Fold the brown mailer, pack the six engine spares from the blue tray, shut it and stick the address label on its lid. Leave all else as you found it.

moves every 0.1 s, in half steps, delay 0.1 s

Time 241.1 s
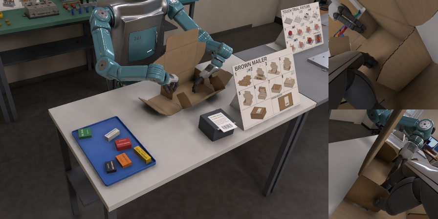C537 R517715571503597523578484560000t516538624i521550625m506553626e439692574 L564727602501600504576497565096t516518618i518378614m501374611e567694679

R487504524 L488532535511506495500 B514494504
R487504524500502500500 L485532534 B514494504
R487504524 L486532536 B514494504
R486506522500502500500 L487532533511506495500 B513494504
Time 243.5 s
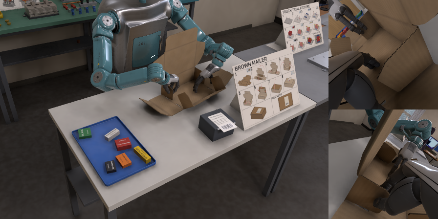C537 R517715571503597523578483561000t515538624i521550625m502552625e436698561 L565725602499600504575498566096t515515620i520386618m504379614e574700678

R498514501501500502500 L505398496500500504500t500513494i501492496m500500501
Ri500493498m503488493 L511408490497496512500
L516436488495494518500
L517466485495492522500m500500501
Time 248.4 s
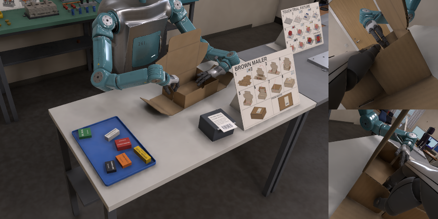C537 R517717571503597523578483560000t515537624i520552626m504553625e436699562 L565727605455588484555541573029t554396574i527357597m505347602e567710687

Rt500498500i500505501m500502500 Lt503501500m500500501
Rt500498500i500505500m500503500
Rt500492500i500514499m500510500
Rt501487500i500519498m500512500 Lt501500501m499503503
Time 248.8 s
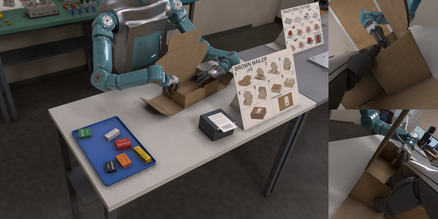C537 R517717571503597523578484560005t514534624i520553626m504556625e436699562 L564727605455588484555541573030t555396574i527357597m505346602e567710686

Rt501491500i501514499 Lm499503504
Rt501498500i501505500 Lt501500501m500502502
Lt501501500m500500499
Lm500498497
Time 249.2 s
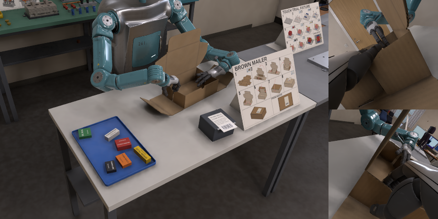C537 R517717571503597523578483560027t515526624i521568626m504567625e435699562 L565727605455588484554542573028t555396575i527357597m504349605e567710687

R502480499t500498500i500502500m500503500 L499522503t501500500
R502438499 Lt501500500m500498497
R497416490501502497500 Lm500498498
R486426476500502491500 Lt501500500m500499499
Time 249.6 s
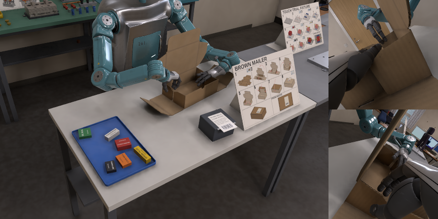C537 R516706571504597523578483560030t515524624i521569626m504570625e437695559 L564727605455588484555541573030t556396574i527357597m504346601e567710686

R472450456503502483500
R457476434504504476500 Lt501501500
R448494419505504469500 Lt499500500m500501501
R445502413504504467500 Lt501500500
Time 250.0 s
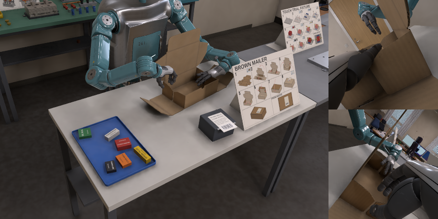C537 R508699558521594525575468558031t515524624i521570626m504570625e427694558 L565727605455588484554542573030t555396574i527357597m504346601e567710686

R444504411504506467500 Lt501500500
R442504412504506467500 Lt502501500
R446508415504506467500 Lm501500501
R452516423505504469500
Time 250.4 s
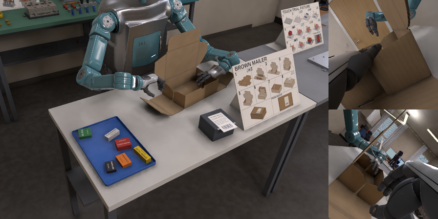C537 R497699539546585527567448553031t515524624i521570626m504570625e418696560 L565727605455588484554542573030t555396574i527357597m504346601e567710686

R464536444503504470500 Lm500501501
R483568468502504472500 L499522503t501500500m500503503
R497570488503504479500 Lt502501500
R501538497 Lm500500499
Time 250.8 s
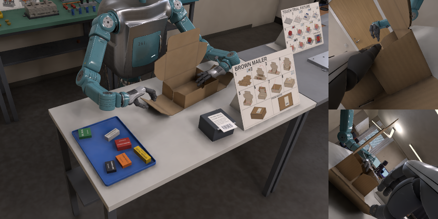C537 R492708532562574527557434550031t515524624i521570626m504570625e417699563 L564727605455588484555541573029t555396574i527357597m505348603e567710686

hold
Lt501500500m499499498
Lt503501500m499500500
Lm499501501
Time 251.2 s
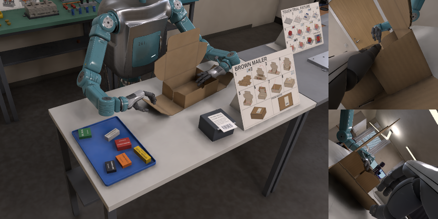C537 R492711531564572527555433549031t515524624i521570626m504570625e418701564 L564727605455588484555541573029t555396574i527357597m504347602e567710686

hold
Lt501501501m500501502
R503500501
Lm500500501
Lt501500500m500499499
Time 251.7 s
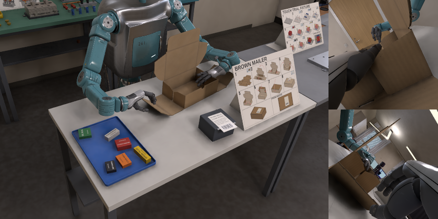C537 R492711532564572527555433550031t515524624i521570626m504570625e418701564 L565727605454588484554541573029t555396575i527357597m504348603e567710686

Lm500498498
R504504500t500502500i500496500m500497500
R513516509t500503500i500497500m500499500 Lt501500500
R524530522t501512498i500492498m500496499 Lm500499498
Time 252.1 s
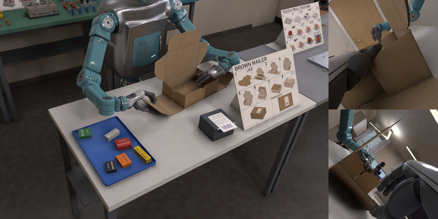C537 R492711532564572527555433550030t515524624i521569626m504569625e418701564 L564727605455588484554542573030t556396575i527357597m504346601e567710686

R529536528t500502500i500499500m500498500
R530532526t500505499i500495499m500497500 Lt499500500m500500499
R519520516t499497501i500501501m500499501 Lm500501502
Rt499501501i500496500m500496500 Lm501501502
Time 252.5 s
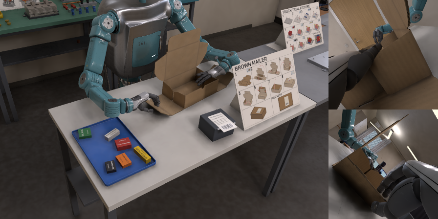C537 R498718538563572527555433550018t516531623i521563625m504565625e419706568 L565727605455588484554542573030t555396574i527357597m504345599e567710686

R502502499t500501501m500495500 Lm501502503
Rt500504500i500495500m500495500 Lt501500500m501500500
Rt500505500i500496500m500495500 Lm500500499
Ri500496500m500495500 Lt501500500
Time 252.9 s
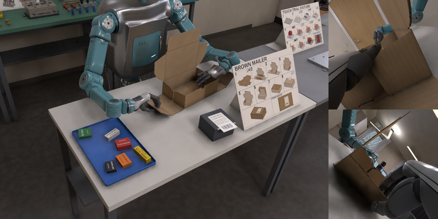C537 R498718538563572527555433550012t515533624i521559625m504560625e419706568 L564727605455588484555541573030t555396574i527357597m505346601e567710686

Rt500504500i500495500m500495500 Lm499501501
Rt500504500i500495500m500495500 Lt502501500m499502502
Rt500504500i500495500m500495500 Lt500501500
Rt500504500i500498500m500496500 Lt501501500
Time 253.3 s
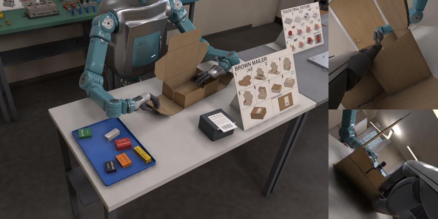C537 R498718538564572527555433550002t515537624i521554626m504554626e419706568 L565727605455588484554542573029t556396574i527357597m505347602e567710686

Rt501510496i499493497m500497498 Lt501500500m499501502
Rt502521491i499487494m500495496 Lt501500500m499502502
Rt503529486i498482491m501492495 Lm500501501
R503498501499500503500t503527487m501492495 Lt500501500m500500499
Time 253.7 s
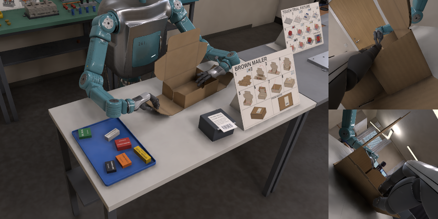C537 R498718538564572527555433550000t515539624i521553625m504553625e419706568 L564727605454588484555541573029t556396574i527357597m504348603e567710686

R510476506492498515500t503527487i497481491m500491496 Lm500499500
R518454514483494526500
R524448517483494528500 Lt504501501m500499500
R528454517486496527500 Lt506502501m500499499
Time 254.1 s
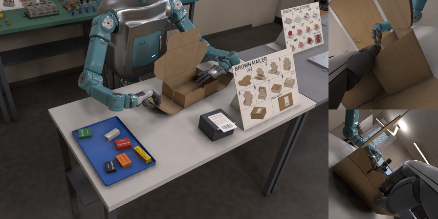C537 R500713539556580524560442554000t516540624i521552625m504552625e419703566 L565727604454588484554541573029t553396574i527357597m504347603e567710686

R529458519486498527500 Lt504501500m500499498
R529460519486498527500 Lt500501500
R530466521484496527500 Lt499500500m500501500
R532474525483498528500 Lt499500500m500499498
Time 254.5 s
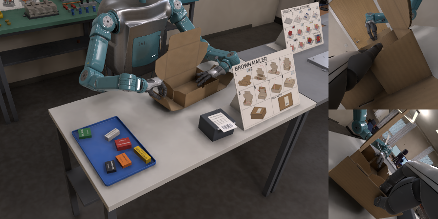C537 R505704544538591515569461561000t515540624i520552625m503552625e423697560 L565727605455588484554542573030t557397574i527357597m504348604e567710686

R532478525481498529500
R532480525482498531500
R532480525482500531500 Lt500499500m501497495
R534480524483500528500 Lm501497495
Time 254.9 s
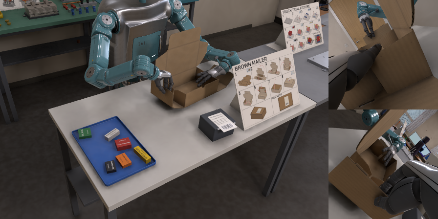C537 R511699549513599500574490567000t515540623i520552625m503553625e435687555 L565727605454588484554541573028t555396574i527357597m504349605e567710686

R537482527485500529500m502490495 Lt499500500m500497494
R542486531487502528500 Lt500501500m500497494
R543488535487502528500e563452497 Lt500501500m500498494
R544488537485500529500e562442499 Lt502501500m500498495
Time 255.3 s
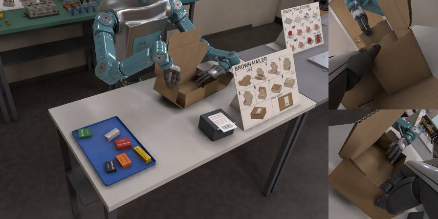C537 R518695555492599489574514566000t515541623i520552625m505553625e448679553 L565727604454588484554542573029t553396574i527357597m505346600e567710686

R556490547483500528500e571432504 Lt504501500m500499498
R567496557480502527500e580428515 Lm499500500
R564506556478502524500e582444527 Lt503501500m499501502
R554510547483500519500e572460534 Lt500501500
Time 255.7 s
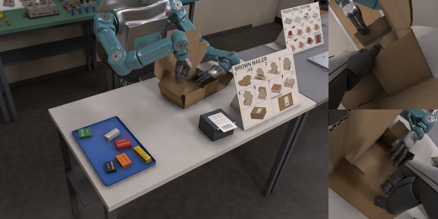C537 R529693565471592475569538562000t515541623i520552625m505553625e465665557 L565727605454588485554541573030t555396574i527357597m504345597e567710686

R533508527492500511500e542478522 Lt499500500m500501502
R510504506t503519492i499485493m500492496 Lm500501502
R494500492505500493500t501507498i500495498m500497499 Lm500501502
R485494483512500488500t500499500i501500500m500501500 Lt501500500m500501502
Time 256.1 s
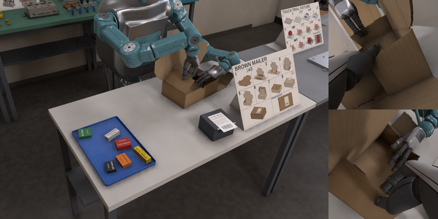C537 R533694569465588469566547559000t515540623i519553625m505553625e469662559 L565727604454588485554541573029t553396574i527357597m504346599e567710686

R481492478514500487500t500499500i501501500m500501500 Lt499500500m500501502
R478492477515500484500t500501500i500499500m500499500 Lm500498499
R474492475517500481500t500501500i500500499m500500499 Lt499500500m500499500
R474490473521500479500t500497499i500503499m500503499 Lm500501501
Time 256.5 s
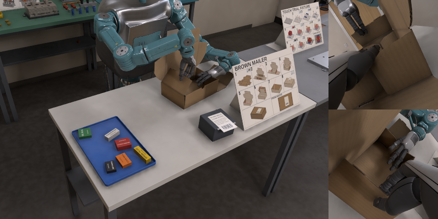C537 R530693566474594476570535562001t515538624i520554626m505555626e462664555 L565727605454588485554541573029t551395574i527357597m504346600e567710686

R474490473523500478500t500490499i500511499m500508498 Lm500503504
R474490475522500476500t501484500i500516500m500514500 Lt502501501
R477484475523500474500t501485500i500511500m500511500 Lt501500501
R481478478523500474500t500494501i501504501m499506501 Lt502501500
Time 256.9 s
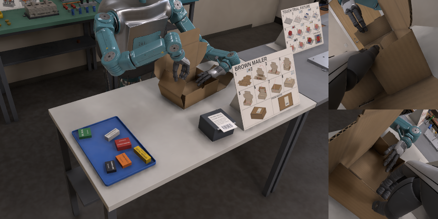C537 R524690561491599491574513566019t515529624i520564625m505562624e450670551 L565727605454588484554541573028t550395574i527357597m504347602e567710686

R479476479523500474500t500501500 Lt499500500m500501501
R475482476523500474500t500505500i500499500m500498500
R460492462525500473500t500510500i500494500m500495500
R444504447527500474500t500510501i500494500m500495500
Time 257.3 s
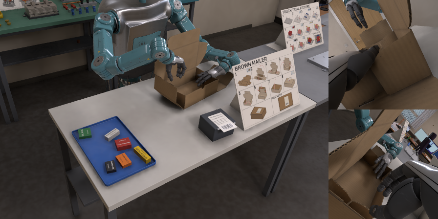C537 R519685556514598511573483566027t515525624i521567626m504567625e436676550 L565727605454588484554541573028t549395574i527357597m504348603e567710686

R435514438527500474500t500503500i500494500m500495500 Lt501500500m500500499
R432522437527500474500t500504500i500496500m500495500 Lm500499499
R432532437525498474500t500506498i500495498m500498499e449524513
R438540441524498475500t500501500i500498500m500498500e463520511
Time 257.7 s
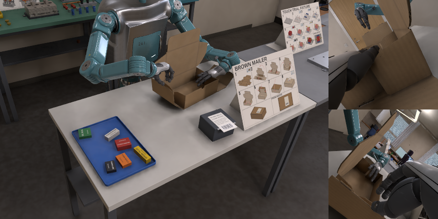C537 R505688544534589530567455560013t515532624i521560626m504561625e423683553 L565727605454588484554542573028t550395574i527357597m505347602e567710686

R462528463515500484500t500503499i500497499e482514509
R488512488t501509497i500493498m500496499
Rt500501500i500499500m500499500
R504502500t499497501i500504501m500501500
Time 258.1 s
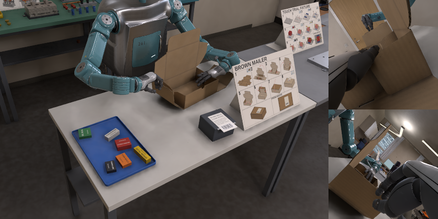C537 R498692538543582537561443555005t516537623i521556624m504559625e420685554 L565727605454588484554542573028t550394574i527357597m505346602e567710686

Rt499494502
hold
R503504501500500500500
R505514511497506490500 Lm499501500
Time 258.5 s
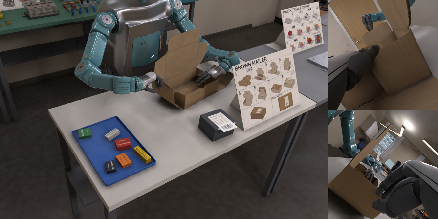C537 R499692538542583537562444555010t515534624i521559625m504560625e420684554 L565727605454588484554542573028t550394574i527357597m505346602e567710686

R508530521496512478500
R505556520500512478500
R504578513505508482500
R506588513507502486500 Lm500499500
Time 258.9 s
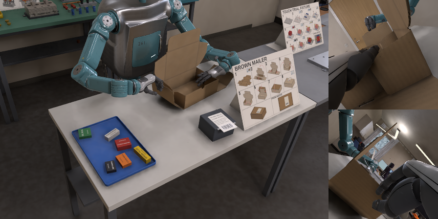C537 R500700542555577533557437552011t515534624i521560625m504560625e413694560 L565727605454588484554542573027t550394574i527357597m504347602e567710686

R514582520508500489500
R534556539508500494500e509534523 Lm500501501
R549528556506500495500e509528518
R539506548509496496500 Lm500501501
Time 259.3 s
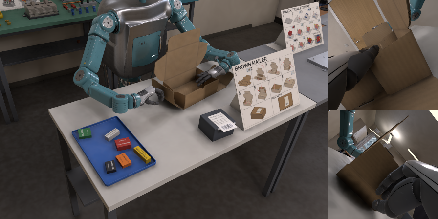C537 R505714549561570537553430548011t515534624i521560625m504560625e415702566 L565727604454588484554542573028t550394574i527357597m504347602e567710686

R520496528515492495500t500497500i500502500m500503500 Lm500501502
R517484516519488493500 Lm501500501
R520474515521488492500i500503500m500505501
R526470517518488496500t500497500i500504500m500506501
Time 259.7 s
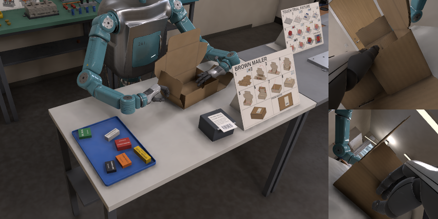C537 R510712556561563548546422542015t515532624i521561625m504561625e421704566 L565727605454588484554542573028t550394574i527357597m505347603e567710686

R527474518513488500500m500506501 Lm500500499
R530476521507488505500t500496500i500504500m500508500
R534480524503488510500m500505500 Lm499500500
R534484524496490515500t501495500i500505500m500507500
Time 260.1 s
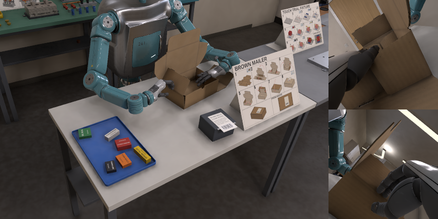C537 R515706561556559558544419540024t515528624i521566625m504568625e428703565 L565727605454588484554542573028t550394574i527357597m505347602e567710686

R532490525492492521500i500503500m500505501
R527496518485494525500t500496500i500503500m500506501
R520506515482496527500i500502500m500505501
R512512512483494530500m500503501
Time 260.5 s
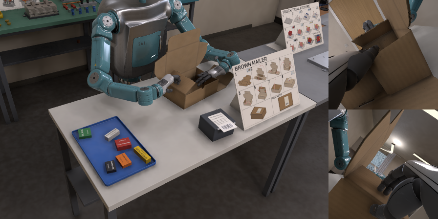C537 R520704565544569557552428547032t515524624i521569625m504573625e432700562 L565727605454588484554542573028t550394574i527357597m504346602e567710686

R507516510489490532500 Lm500501501
R505516506493490528500m500499500
R503514505495492522500m500497500
R501512506496494520500m500496500e514480491
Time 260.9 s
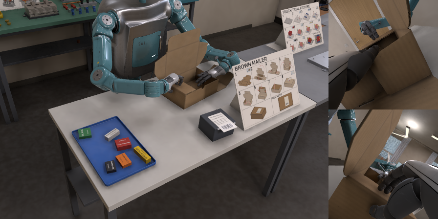C537 R521707567523582552563447557036t515523624i521571625m504576626e438694558 L565727605454588484554542573028t550394574i527357597m504347603e567710686

R501512506496494520500m500495500
R501514506496494520500m500495500
R499516507496494520500m500494499 Lm500500499
R499516507496496520500
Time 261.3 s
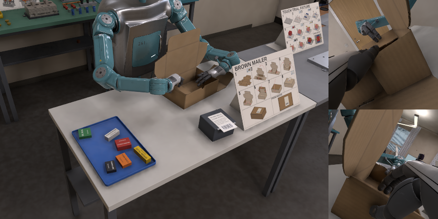C537 R521709569509586551567457561035t515523624i521571625m504574626e441690557 L565727605454588484554542573028t550394574i527357597m504347603e567710686

R499514507497496521500m500495499
R496518511495496527500m500495499 Lm500499500
R496524515491494533500 Lm500499500
R494526516493494537500 Lm500501502
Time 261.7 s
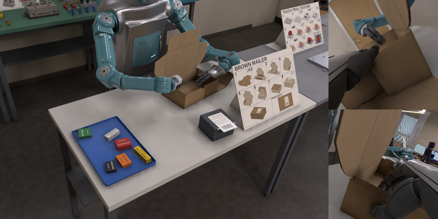C537 R519712570495587549571469564034t515523624i521571625m504571625e444689557 L565727605454588484554542573028t550394574i527357597m504346601e567710686

R493522514497496535500 Lm500501501
R495514509500498522500
R499506503m500498500
Lm499501501
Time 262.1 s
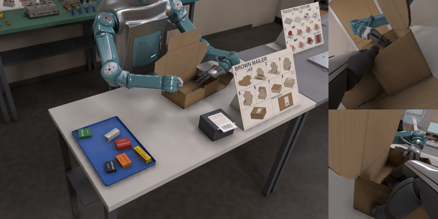C537 R517716573473585545574487567033t515523624i521571625m504570625e449687557 L565727605454588484554542573028t550394574i527357597m505346602e567710686

hold
R500504500501500502500t500502500i500498500m500499500
R496510506503498512500t500503500 L499518503
R494516510508498521500t501510498i500494499m500497499 L499514503
R493516503509498518500t502518495i499490497m500494498 L500510500
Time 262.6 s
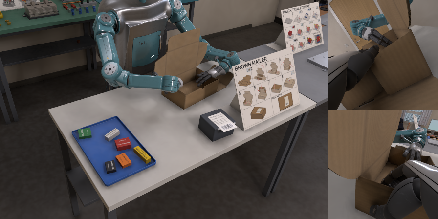C537 R516717575468582547574490567030t515525624i521569625m504570625e451687558 L565727605454588484554542573028t550394574i527357597m504347602e567710686

R491512495t503526491i499484495m501490497 L500506500
R491508495502500504500m501490497 L500504500m501500500
R493506495t502521493i500485495m501488497 L502500499
R496504495t501518494i500484495 Lt504501500
